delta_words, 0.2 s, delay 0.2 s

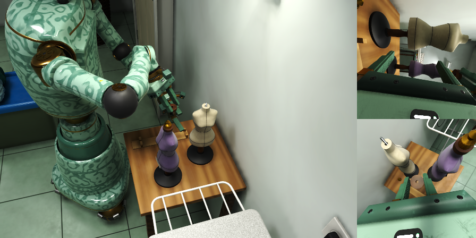R -1 807 808, 50 81 -32, -53 -1 -85, 34. L 31 958 870, 47 6 -88, -11 -99 -13, 110. Base. Camera 1093, 2 74 68, 100 -3 0

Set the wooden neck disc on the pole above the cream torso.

R right 71 up 55 away 14 ccw 4 close 10 L right 0 B500500500
